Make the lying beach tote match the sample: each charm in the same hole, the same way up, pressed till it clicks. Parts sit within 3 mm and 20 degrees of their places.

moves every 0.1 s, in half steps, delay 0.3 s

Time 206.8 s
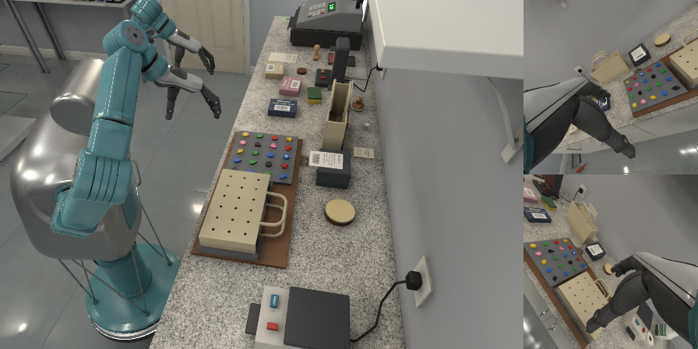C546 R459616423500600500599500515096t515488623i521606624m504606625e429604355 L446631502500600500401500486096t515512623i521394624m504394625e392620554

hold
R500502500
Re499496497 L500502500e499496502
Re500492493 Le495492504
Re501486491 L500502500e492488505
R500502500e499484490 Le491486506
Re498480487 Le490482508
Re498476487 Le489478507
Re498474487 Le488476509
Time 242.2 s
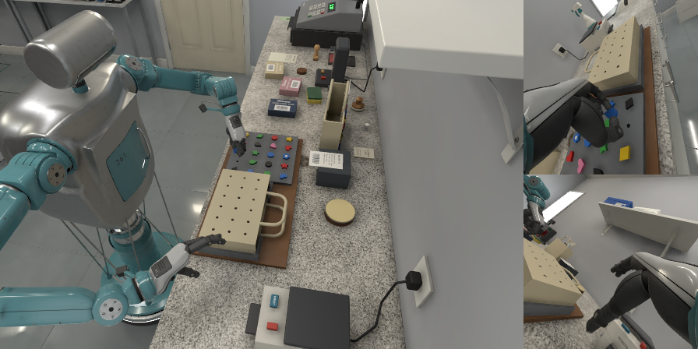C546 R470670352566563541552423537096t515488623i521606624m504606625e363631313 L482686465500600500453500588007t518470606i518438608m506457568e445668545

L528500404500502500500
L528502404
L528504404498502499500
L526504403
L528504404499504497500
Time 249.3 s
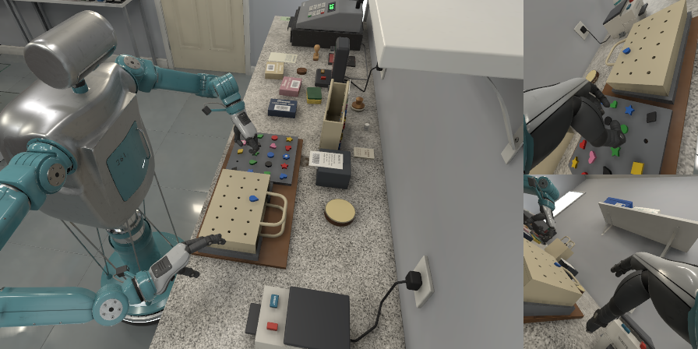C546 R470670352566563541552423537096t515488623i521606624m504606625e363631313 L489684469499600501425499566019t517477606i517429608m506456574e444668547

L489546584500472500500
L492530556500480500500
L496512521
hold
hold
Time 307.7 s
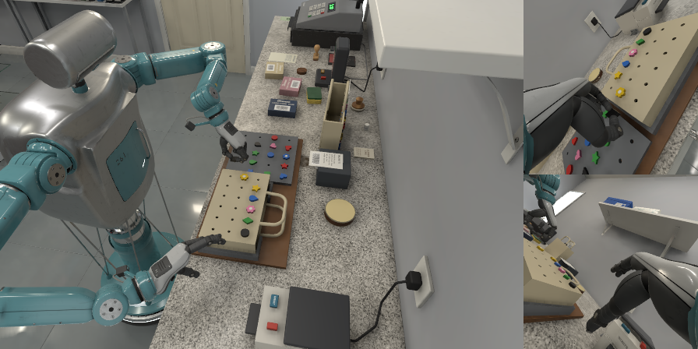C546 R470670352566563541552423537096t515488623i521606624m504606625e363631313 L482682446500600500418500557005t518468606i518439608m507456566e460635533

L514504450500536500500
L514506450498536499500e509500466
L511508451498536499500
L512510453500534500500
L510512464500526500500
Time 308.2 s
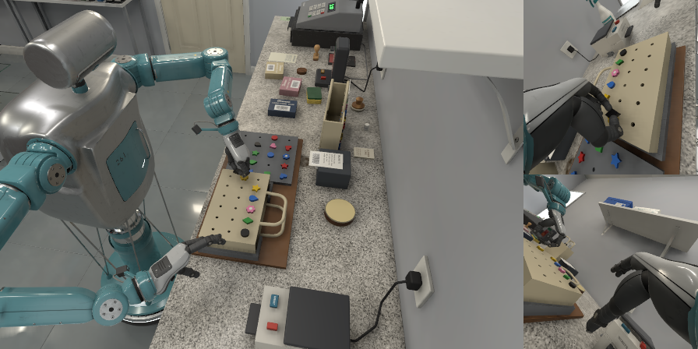C546 R470670352566563541552423537096t515488623i521606624m504606625e363631313 L485683432500600500441500581005t518468606i518439608m507456566e462636525

L504506481498514499500
L500502496
hold
hold
hold
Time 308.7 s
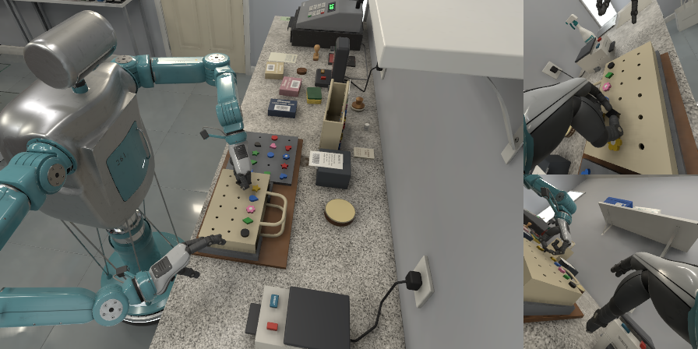C546 R470670352566563541552423537096t515488623i521606624m504606625e363631313 L487684424500600499458501591005t518468606i518439608m507456566e464638518

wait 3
L502502501502502501500
L502506501502508501500
L502508501500508500500
L502510501
L500510500500502500500t499498499i501504498m500499499
L500510500
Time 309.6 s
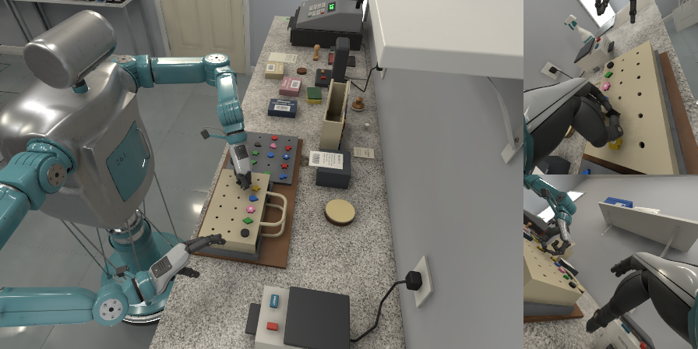C546 R470670352566563541552423537096t515488623i521606624m504606625e363631313 L487685425500600500461500592005t518468606i518439608m507456566e463639518

L501510498
L500510500
L500508500
hold
hold
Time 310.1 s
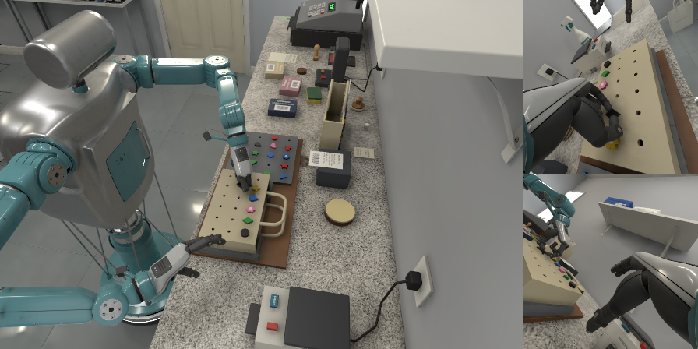C546 R470670352566563541552423537096t515488623i521606624m504606625e363631313 L487688425500600500462500592006t518468607i518439608m507455565e463640518

hold
Lt499499499i500502499
Lt500499500i500501500
Lt500501500i500499500
Lt500502500i500498500
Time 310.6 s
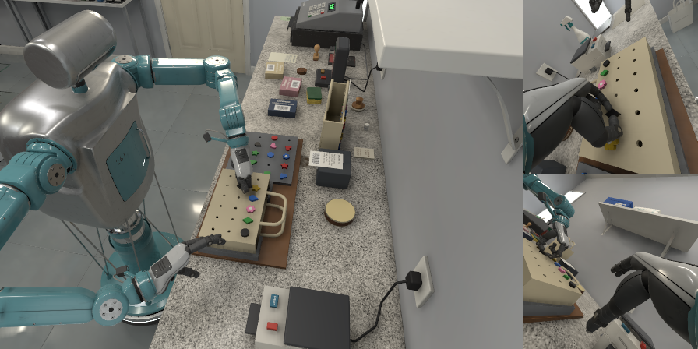C546 R470670352566563541552423537096t515488623i521606624m504606625e363631313 L487688425500600500462500592005t518468606i518439608m507455565e463640518

Lt500503501i500497500
Lt500504501i500497500
L500500500t500503500i500497500m500500501
Lt500501499m500501505
L500494500i499499499m500500506
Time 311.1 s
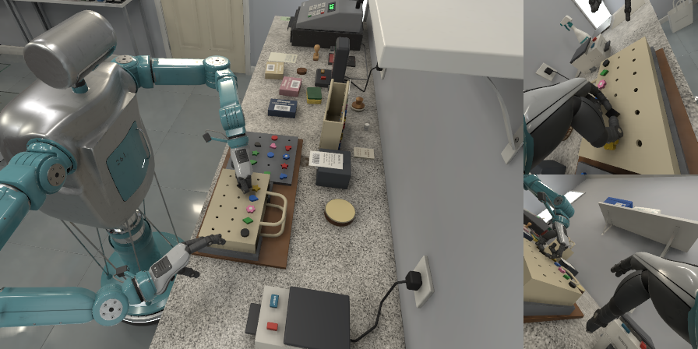C546 R470670352566563541552423537096t515488623i521606624m504606625e363631313 L487689425500600500462500592009t517470607i518436609m507455565e463641518

L500480500t500499500m500500506
L500474504502500501500m500500504
L496482514505500503500m500501503
L491494523508500502500
L492502525
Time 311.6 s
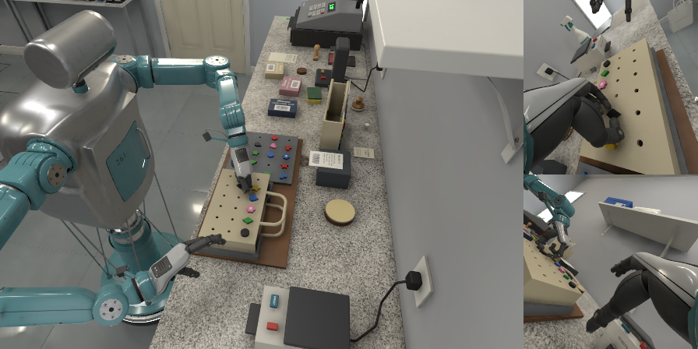C546 R470670352566563541552423537096t515488623i521606624m504606625e363631313 L487686425500600500462500592012t518472606i517434608m507456572e463639518

L494508522
L497516512
L498522503
L500528500
L499532502i500500501e500508500
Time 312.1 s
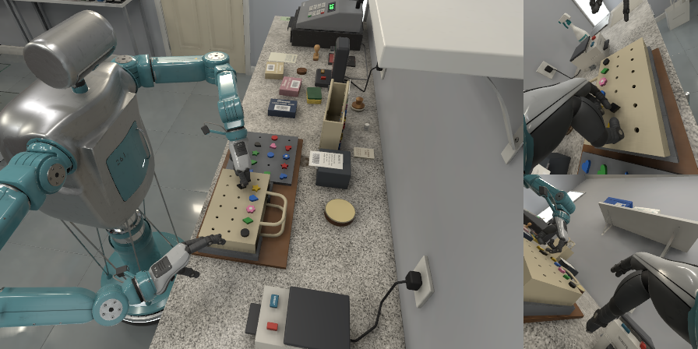C546 R470670352566563541552423537096t515488623i521606624m504606625e363631313 L486686430499600504462496592011t518472606i517434608m507457574e463639522

L498538503
L498540503i499498504
L495538504i499497506
hold
Li498495508
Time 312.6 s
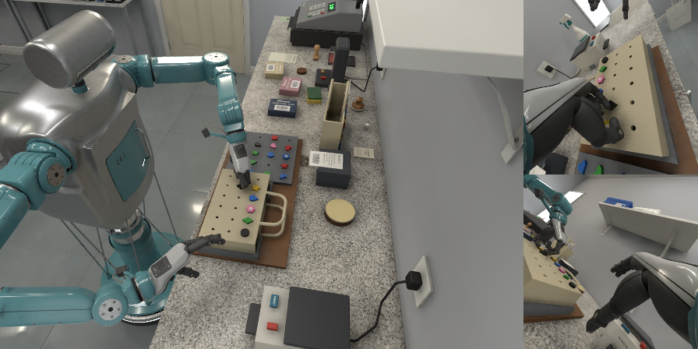C546 R470670352566563541552423537096t515488623i521606624m504606625e363631313 L486688430500600501462499592009t518471606i518437603m507457574e463640522

Li498494509
L493516508t499506501i497487509
L495474509t499506500i497485509
L505452519505496503500t499504500i497485507
L522462544502486501500i499493502
L535490577500478500500i501504497
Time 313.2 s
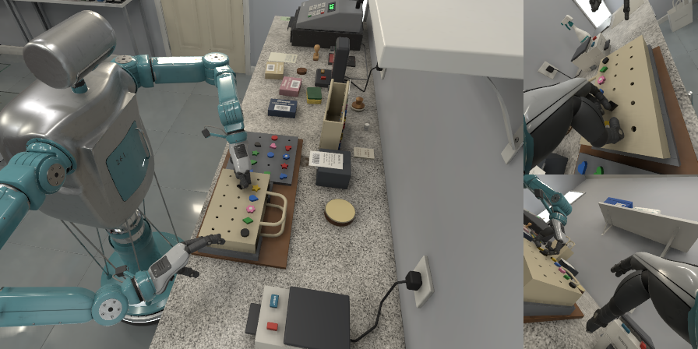C546 R470670352566563541552423537096t515488623i521606624m504606625e363631313 L486687430499600502462498592013t517474607i517434607m507457574e463639523

L545504595498474499500i501507496e475496572
L548506599501472498500i501506496
L548506599501472498500
L547510601498472499500
L549516600498472499500
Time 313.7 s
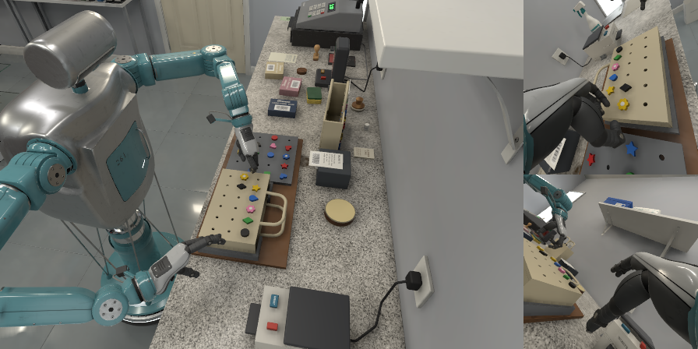C546 R470670352566563541551423537096t515488623i521606624m504606625e363631313 L494682447499600502447498585019t516477607i516428609m507457574e458636538

L547528596500470500500
L545540592498470499500e469512544
L542546589499472497500e474508536
L539546582499474497500
L530536563500480500500
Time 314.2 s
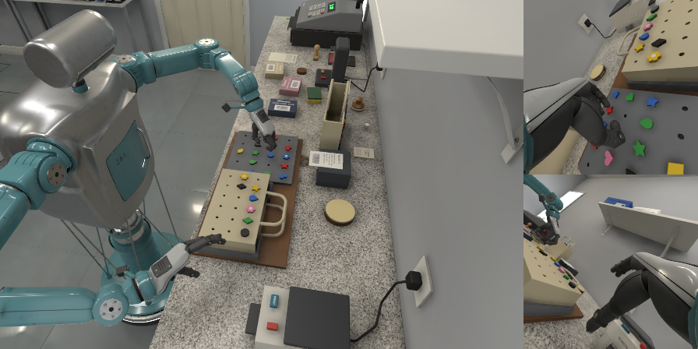C546 R470670352566563541552423537096t515488623i521606624m504606625e363631313 L506687474499600500426499567018t517477607i517430608m507457574e449639552

L515520533500490500500
hold
hold
hold
hold
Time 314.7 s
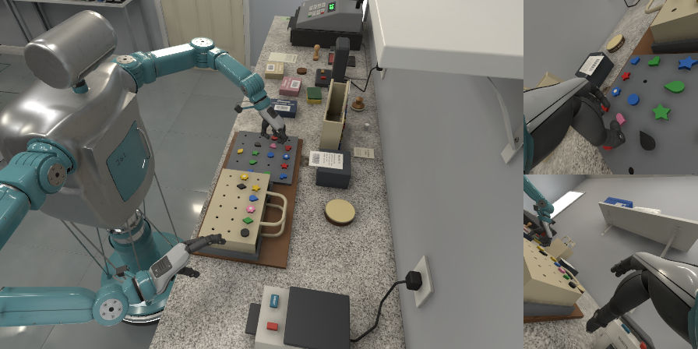C546 R470670352566563541552423537096t515488623i521606624m504606625e363631313 L514696489500600500416500554018t516477607i517430608m507457574e445641557

hold
L499500497
hold
hold
hold
L502518501
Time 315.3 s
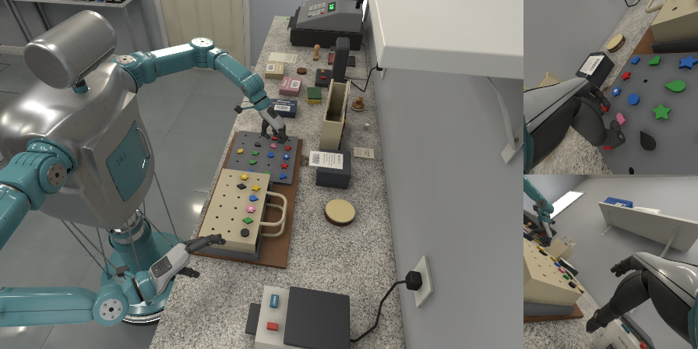C546 R470670352566563541552423537096t515488623i521606624m504606625e363631313 L514696489500600500416500554018t516477607i517430608m507457574e446641557

L503536499
L501540498
L500530500
L500516500
L500506500
hold
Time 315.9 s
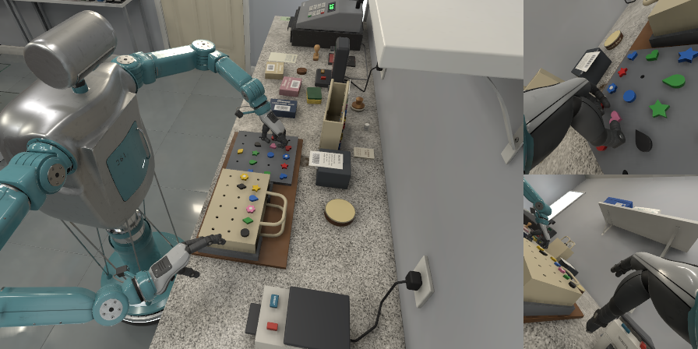C546 R470670352565563541552423537096t515488623i521606624m504606625e363631313 L514702489500600500416500554018t516477607i517430608m507457574e446644556

hold
hold
hold
L501500503
hold
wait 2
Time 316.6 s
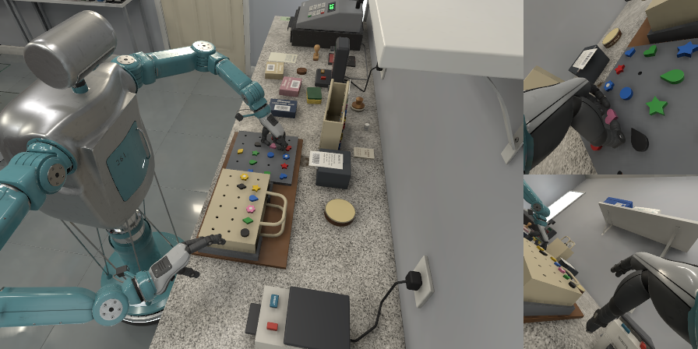C546 R470670352566563541552423537096t515488623i521606624m504606625e363631313 L514703489500600500416500554018t516477607i517430608m507457574e446644556

Lt501497500i501505500
hold
Li501505500
Lt500497500i500505500
Li500505500
Lt500497500i500505500
Lt500501499i500501499
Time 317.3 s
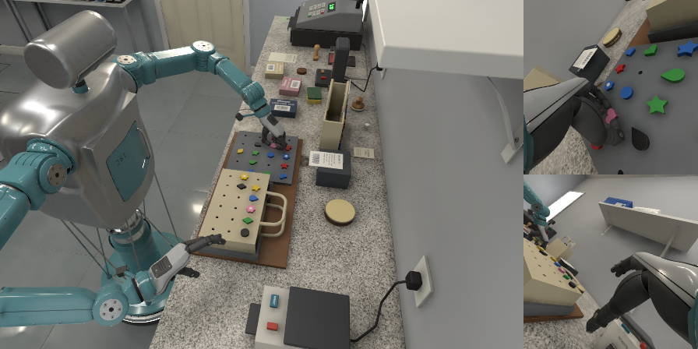C546 R470670352566563541552423537096t515488623i521606624m504606625e363631313 L514703489500600500416500554013t517474607i518435608m507457574e446644556

Lt500499498i500502498m500500498
L500488500m500500497
L499464497t501496499i501504499m500500497
L494444482500504500500m500500497
L483434455500508500500m500500497
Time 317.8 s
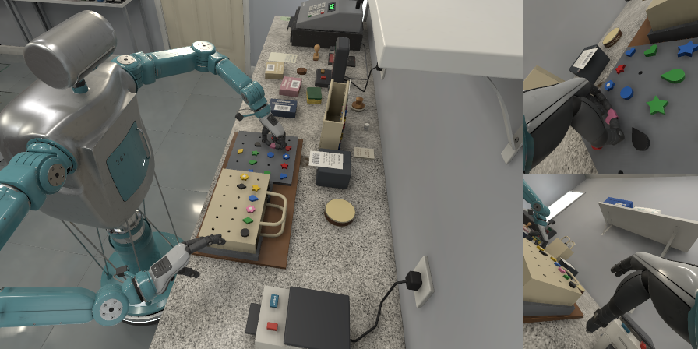C546 R470670352566563541552423537096t515488623i521606624m504606625e363631313 L514703489500600500416500554010t517473606i518438607m507457573e446644556

L474436431500512500500t500498499m500500497
L470442419500516500500m500500497e527474467
L469452413500516500500e529476459
L466464409500516500500e532482451
L465478404500516500500m500499498e534490444
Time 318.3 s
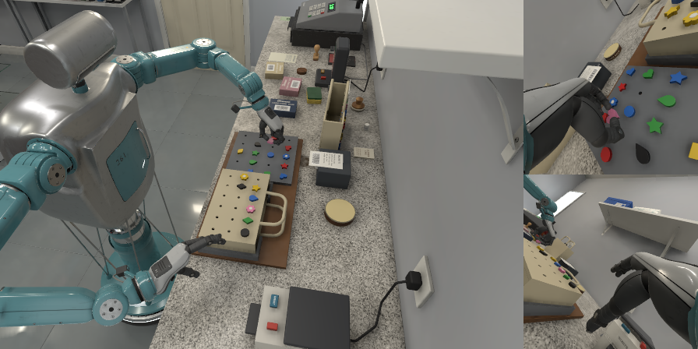C546 R470670352566563541552423537096t515488623i521606624m504606625e363631313 L510688478500600500420500560009t518471607i518437608m507457568e450639552

L464492401500516500500e534496441
L464500401500516500500e531498437
L465502404500516500500
L463500403500516500500
L464502401500516500500
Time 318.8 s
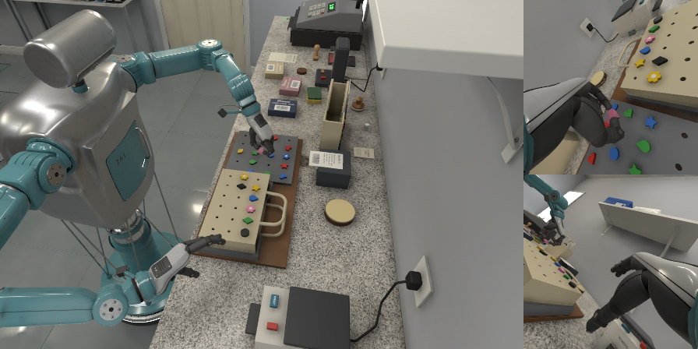C546 R470670352565563541552423537096t515488623i521606624m504606625e363631313 L501682453500600500430500571010t518471607i518437608m507456565e458636537

L464502401498516499500
L466504402498516499500e514498419
L467508412499514502500
L470512426500512500500
L478514452498508499500
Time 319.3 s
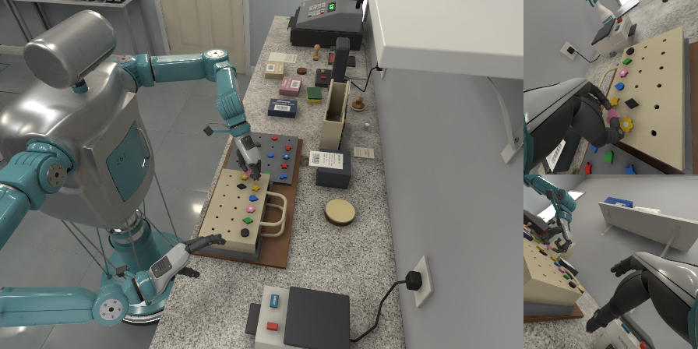C546 R470670352566563541552423537096t515488623i521606624m504606625e363631313 L491682427500600500441500581010t518471607i518437608m507456565e464636516

L492508479
hold
L500500500
hold
L500502500503498507500
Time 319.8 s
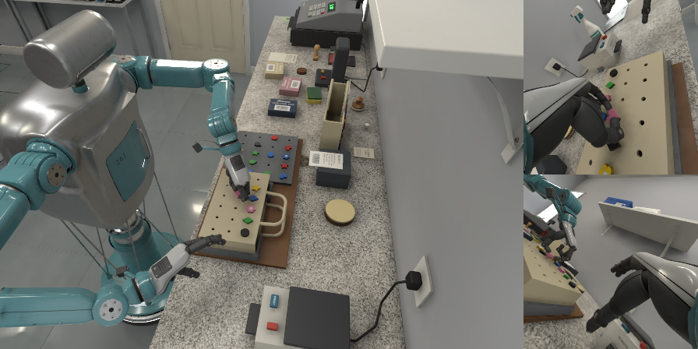C546 R470670352566563541552423537096t515488623i521606624m504606625e363631313 L486685413500600500447500585010t518471607i518437608m507456565e464637506

L503506502510494515500
L503508502510494518500
L502508501
L500510500
L500510500
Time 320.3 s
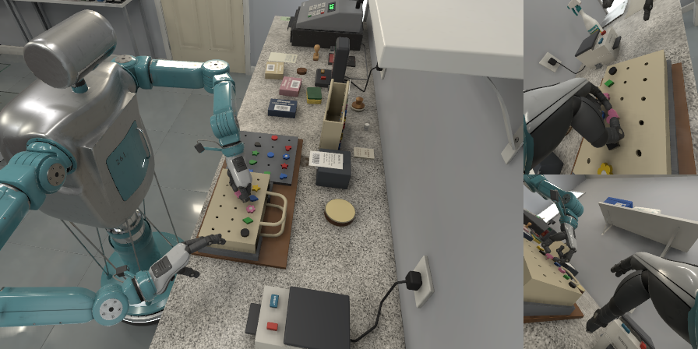C546 R470670352566563541552423537096t515488623i521606624m504606625e363631313 L486686414492600505445492583010t518471607i518437608m507456565e464637504

L500510500
L500510500
hold
L502504501
hold
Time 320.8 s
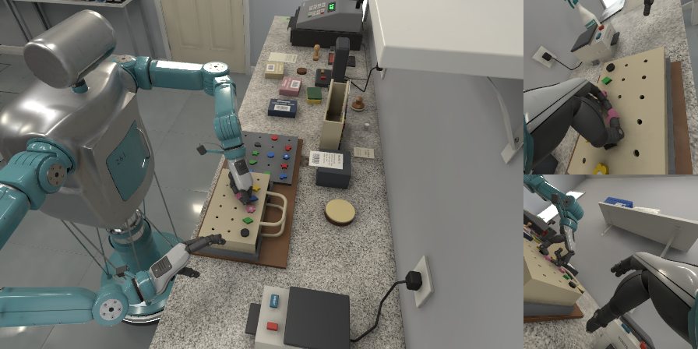C546 R470670352566563541552423537096t515488623i521606624m504606625e363631313 L486688413491599505445491583010t518471607i518437608m507456565e464639503

hold
Li500503498
Lt500499500i500501500
Lt500501500i500499500
Lt500502500i500499500
Lt500503500i500498500
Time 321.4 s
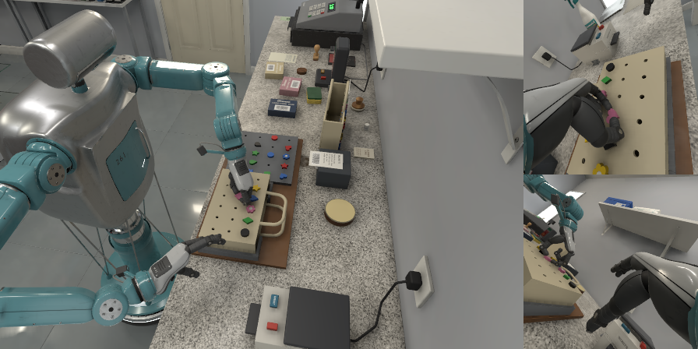C546 R470670352566563541552423537096t515488623i521606624m504606625e363631313 L486688414491599505445491583010t518471606i518437608m507456565e464639503

Lt500503500i500497500
Lt500503500i500497500
Lt499501500i499497499m500501504
L500498500m500500506
L500486500m500500506
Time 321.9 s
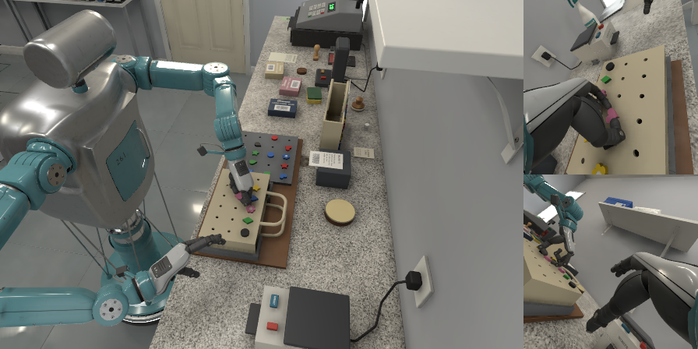C546 R470670352566563541552423537096t515488623i521606624m504606625e363631313 L486689414491599505445491583015t518475606i518433608m507456565e464639503

L499474502501500498500m500500505
L492478514500500493500m500500504
L484490526497500486500
L481502531497500489500e500492542
L482506529
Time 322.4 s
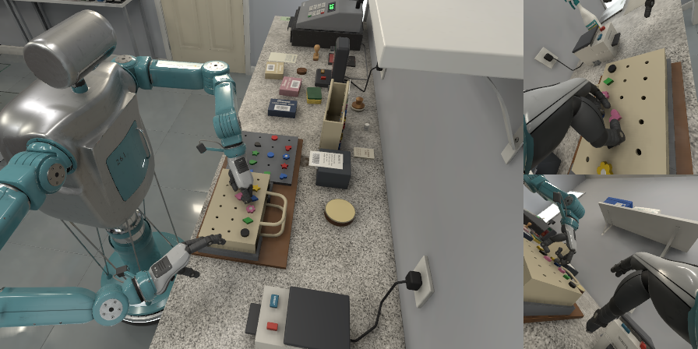C546 R470670352566563541552423537096t515488623i521606624m504606625e363631313 L485685415493600505445492583015t517475606i517432608m507456573e464637505

L491512518
L498520508
L499526502
L499528502
L499536502
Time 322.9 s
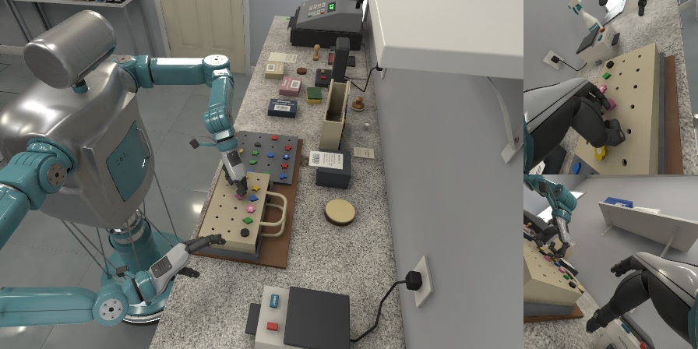C546 R470670352566563541552423537096t515488623i521606624m504606625e363631313 L483687420498600504444496583016t517475606i517432607m507456574e464637512

L496542502i499498503
L495542504i499497505
Li499495507
Li498495508
Li498494509
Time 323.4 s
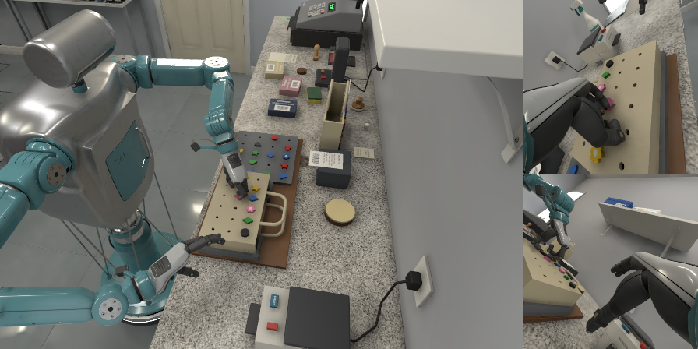C546 R470670352566563541551423537096t515488623i521606624m504606625e363631313 L483688420500600500444500583014t517475606i518435602m507456574e464639513

L494530506t499502500i497490510
L494492506i497488510
L499456509t500502500i497487509
L516456531i498489506
L530478563503498499500i500501498e493482554
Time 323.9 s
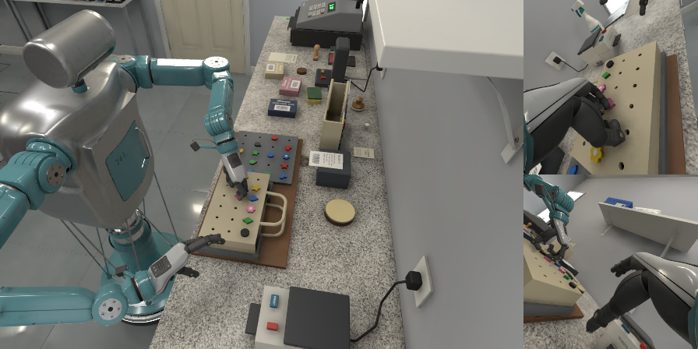C546 R470670352566563541552423537096t515488623i521606624m504606625e363631313 L482687420499600502444498583017t517476606i517432608m507456574e464638513

L541498586500498500500i501506495e488494574
L549504593498498499500i502507495
L548506595498496499500
L547504596
L547506596500498500500
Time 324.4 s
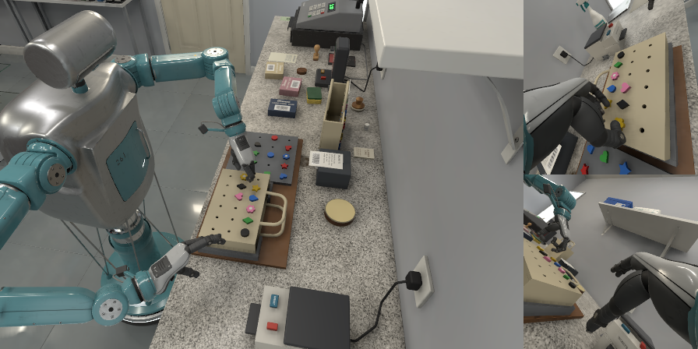C546 R470670352565563541552423537096t515488623i521606624m504606625e363631313 L491682437499600503443497582020t517477606i516428609m507456574e462635527

L548508595498496499500
L547516592e471506555
L547524592500496500500e471506548
L543530587e474512538
L537530574499498497500e479514531
